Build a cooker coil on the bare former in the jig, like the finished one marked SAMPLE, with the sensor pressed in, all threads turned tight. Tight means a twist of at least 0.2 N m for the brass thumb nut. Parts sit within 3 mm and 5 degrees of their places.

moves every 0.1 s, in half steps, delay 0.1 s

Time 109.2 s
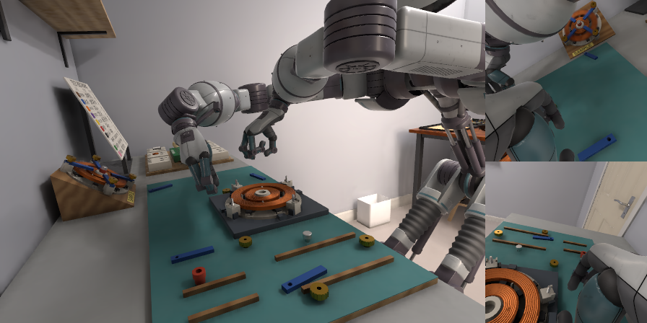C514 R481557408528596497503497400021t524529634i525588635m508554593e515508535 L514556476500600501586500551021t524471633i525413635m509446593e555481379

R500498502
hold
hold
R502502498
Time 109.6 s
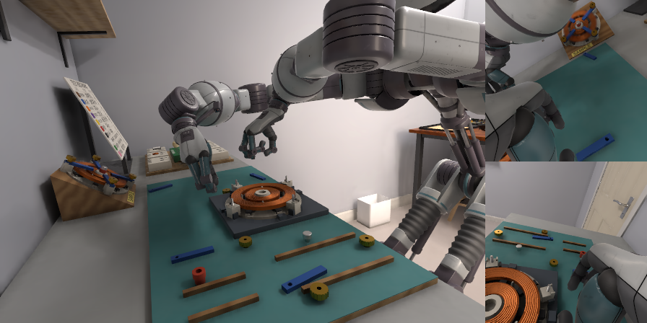C514 R481556409527596497503496400021t524529633i525588635m508554593e515508535 L514556477500600500586500551021t524471633i525413635m509446593e555481379

hold
R500500500
hold
hold
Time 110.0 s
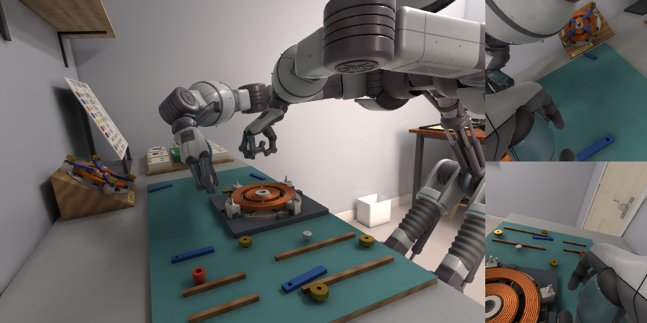C514 R481556409527596497503496400021t524529633i525588635m508554593e515508535 L514556477500600500586500551021t524471633i525413635m509446593e555481379

R490500514500508502500t500503500i500496500
R477500532500520502500t500504500i500495500
R461500557501538504500t500504500i501495500
R453500573501554506500t500503500i501496500e520468598
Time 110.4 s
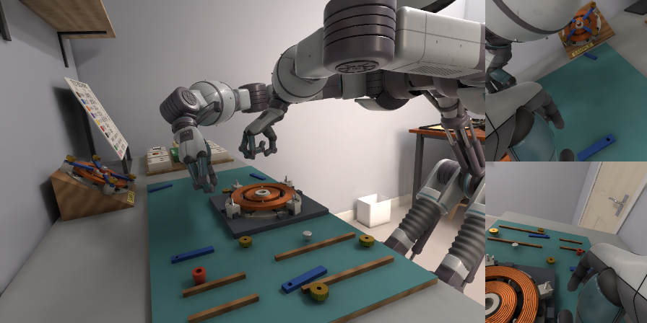C514 R477557412526596495493496400016t524532633i525584635m508554593e516506543 L514556477500600500586500551021t524471633i525413635m509446593e555481379

R450498579503566508500e525452601
R452498575503570508500t500502500i500498500e527448591
R455498568503572508500t500499500e527450575
R458500564505572507500t500500499i500497499m500500499e524448557
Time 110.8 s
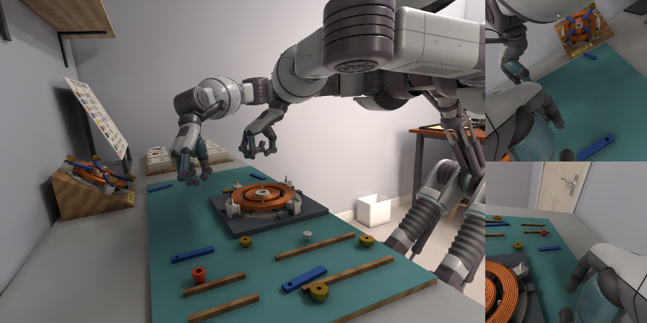C514 R467556428517598487448497414012t524535633i526581635m508554593e521497562 L514556477500600500586500551021t524471633i525413635m509446593e555481379

R461500559507572507500t500501500i500499500m501500500
R461502557509572505500t500501500i500499500
R459500558509574505500t500501500i500501500
R457500558511576504500t500501500e499482494
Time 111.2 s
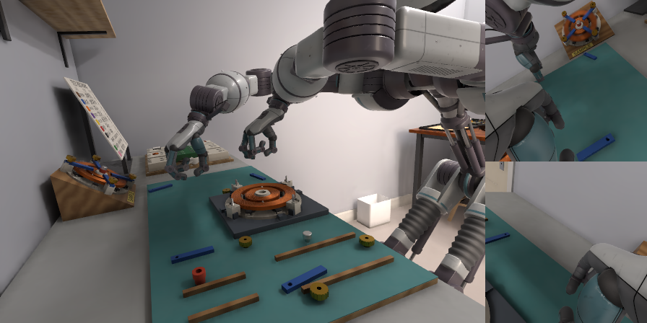C514 R458556441507599485413499451011t524535633i526579635m509554593e524490568 L514556477500600500586500551021t524471633i525413635m509446593e555481379

R457500558513576504500e492482479
R457500558512576502500e490478467
R457498558512576500500
R453498560512576500500
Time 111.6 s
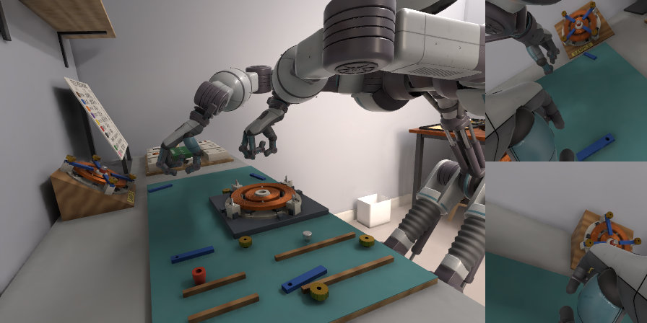C514 R449556453499599489400499504011t524536633i526580635m509554593e523487563 L514556477500600500586500551021t524471633i525413635m509446593e555481379

R452504565514576498500e481492446
R448502565512576496500e480490442
R446500568511572494500e485496448
R445500572509566494500e486502454
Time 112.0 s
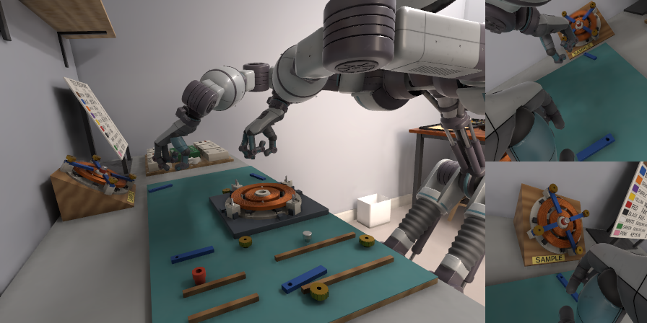C514 R439556467497600495416500555011t524536633i526580635m509554593e520486554 L514556477500600500586500551021t524471633i525413635m509446593e555481379

R454498562507550495500
R467502546508532497500
R482498525506516499500
R493500509
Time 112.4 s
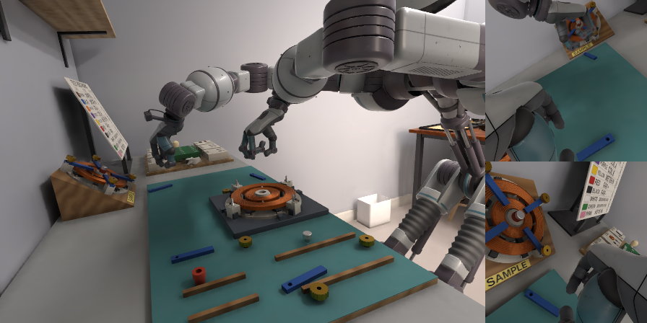C514 R430556479500600499437500578011t524536633i526580635m509554593e518487549 L514556477500600500586500551021t524471633i525413635m509446593e555481379

R500500500502502500500
hold
L500502500t500499500i500501500
L495514507t500496500i501505500
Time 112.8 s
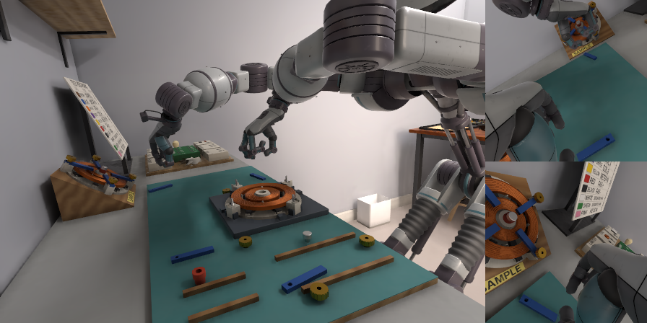C514 R430556480500600500439500579011t524536633i526580635m509554593e518487548 L514556477500600500586500551021t524471633i525413635m509446593e555481379

L491530518t500495500
L486552527500498500500i501505500
L483568533498496500500i500503500e481534546
L486570527t500498500
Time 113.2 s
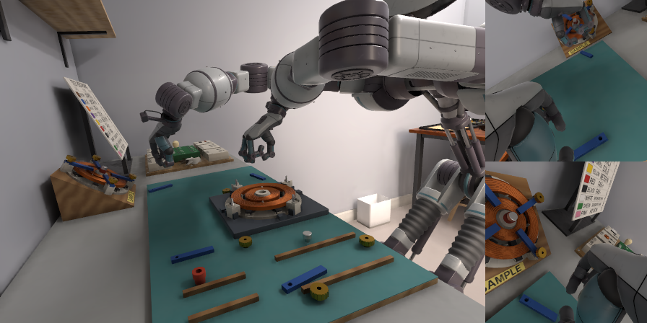C514 R430556480500600500439500579011t524536633i526580635m509554593e518487548 L512564481501600500585499552014t524466633i526418635m509446593e553487385

L492558513500498502500t500498500
L498544502t500501500i500501500
L500530498t500499499i500504499m500500498
L500514500t500499500i500501500m499500500
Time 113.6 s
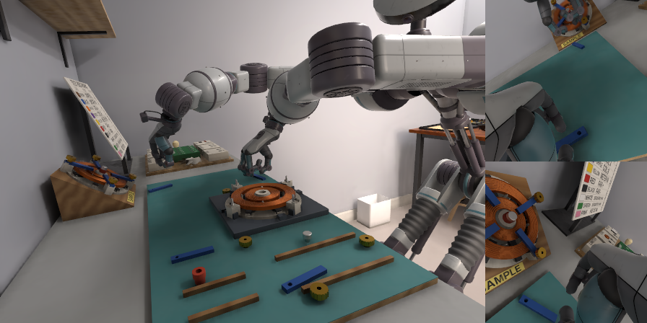C514 R430556480500600500439500579011t524536633i526580635m509554593e518487548 L510575484500600500585500553012t524465633i526420635m509446593e551493388

Lt500498499i500501499m500500499
Lt500499501i500498501m500500501
hold
Li500499501
